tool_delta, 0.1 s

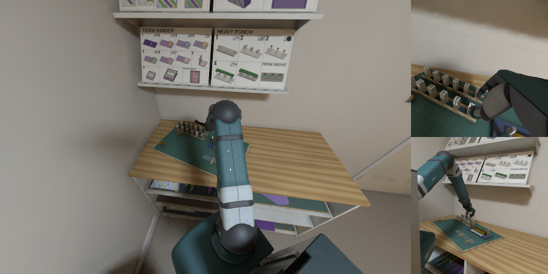R -17 671 776, -43 87 21, 45 0 89, 14, tips 15 26 125, 16 67 125, 6 43 74. Base. Head -30 43. Camera 770, 0 69 73, 100 0 0

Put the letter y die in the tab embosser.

R498500503500500500500t500500500i500500500 B500500500
